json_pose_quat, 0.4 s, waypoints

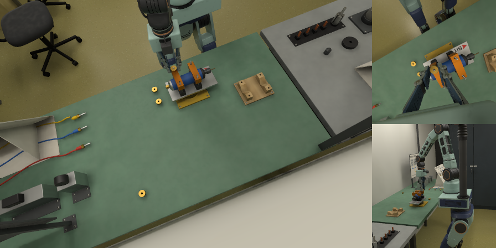R 340 -147 148, -1 0 -100, 22 98 0, 24. Base. Camera 832 -214 789, -37 4 -93, 36 93 -11
{"arm": {"position": [0.340, -0.147, 0.148], "rotation": [0.004, -0.110, -0.994, -0.001], "gripper": 0.024}, "base": [0.000, 0.000, 0.000]}

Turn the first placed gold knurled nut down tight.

{"arm": {"position": [0.343, -0.148, 0.148], "rotation": [0.002, -0.529, -0.849, 0.000], "gripper": 0.000}}
